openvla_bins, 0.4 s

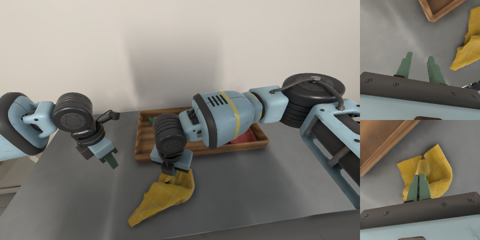R -22 176 460, 1 70 72, 96 19 -20, 2. L -230 135 448, 4 74 67, 78 39 -48, 34. Base. Head -7 45. Camera 511, 0 -71 -70

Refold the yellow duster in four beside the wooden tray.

150 122 120 133 91 94 7 149 127 131 128 128 128 79 128 128 128 128 128
